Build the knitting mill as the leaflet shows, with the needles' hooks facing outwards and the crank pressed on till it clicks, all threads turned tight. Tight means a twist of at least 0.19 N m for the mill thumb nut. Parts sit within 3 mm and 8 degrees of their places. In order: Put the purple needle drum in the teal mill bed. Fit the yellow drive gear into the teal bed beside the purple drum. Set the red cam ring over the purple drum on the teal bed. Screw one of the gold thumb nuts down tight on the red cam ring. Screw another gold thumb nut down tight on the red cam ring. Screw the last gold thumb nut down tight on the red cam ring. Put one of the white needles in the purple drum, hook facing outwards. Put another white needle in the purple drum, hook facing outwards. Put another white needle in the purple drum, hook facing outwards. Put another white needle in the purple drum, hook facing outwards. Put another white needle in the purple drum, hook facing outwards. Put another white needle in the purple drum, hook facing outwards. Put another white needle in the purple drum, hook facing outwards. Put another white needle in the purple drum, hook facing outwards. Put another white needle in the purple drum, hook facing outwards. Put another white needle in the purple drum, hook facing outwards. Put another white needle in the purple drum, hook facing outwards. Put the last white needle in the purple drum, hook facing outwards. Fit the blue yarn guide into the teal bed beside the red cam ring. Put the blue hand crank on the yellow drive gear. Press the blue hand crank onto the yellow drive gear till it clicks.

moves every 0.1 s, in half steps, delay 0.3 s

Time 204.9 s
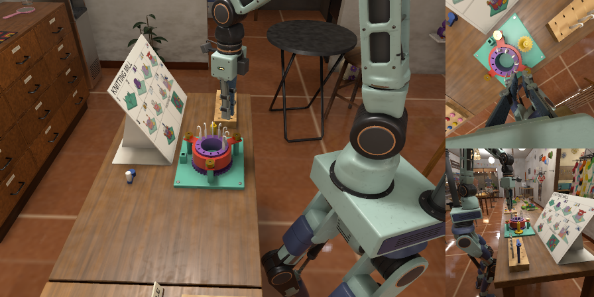C539 R503629458500600500541500591014e562516411

R514528629502470500500
R513528617502474500500
R510532594502480502500
R506540572502484502500
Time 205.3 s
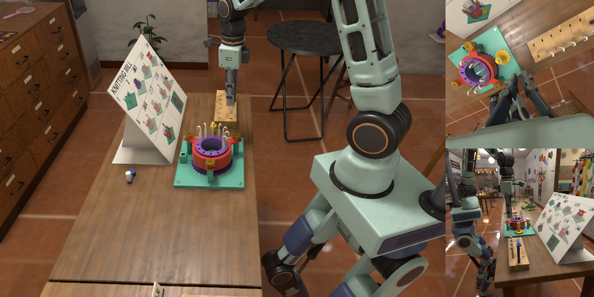C539 R506635486500600499520501598014e552522427

R502556542502490500500
R501568518
R500558504
R500538500502500502486
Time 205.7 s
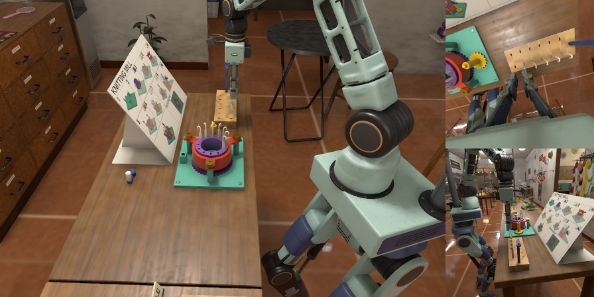C539 R508642507500600499505501600014e548532442

R500518498
hold
hold
R498500500
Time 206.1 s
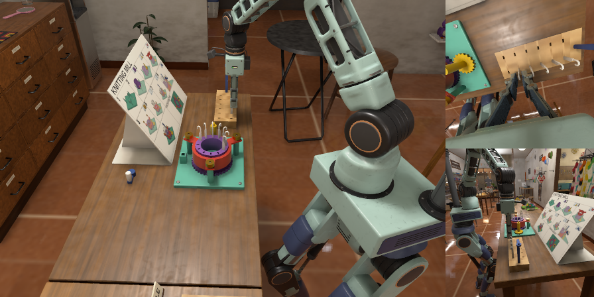C539 R508654510500600499503501600012e545537447

hold
hold
hold
R500486500
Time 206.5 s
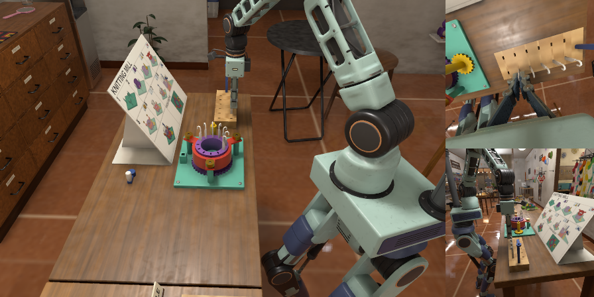C539 R508655510500600500503500600002e545537447

R498470500
R498448498
R496432494500502500500
R485434479500510500500
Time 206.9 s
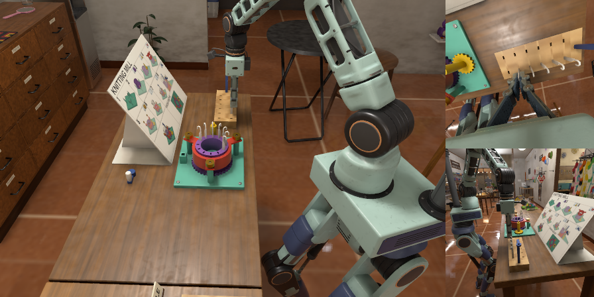C539 R508653510500600500503500600002e545536446

R476446459500518500500
R462456432500528500500
R455458413500538498500
R454456395500546498500
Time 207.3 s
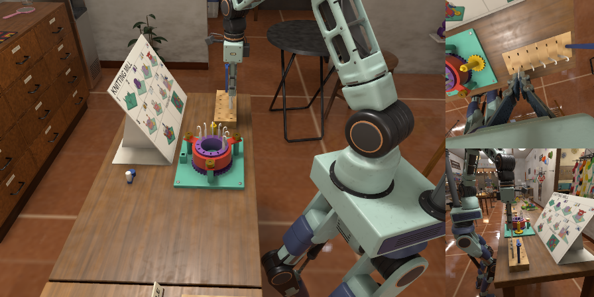C539 R506640506500600500508500600002e547532441

R459454388500548500500
R467452382498550500500
R477454383498548500500
R488464399498542500500
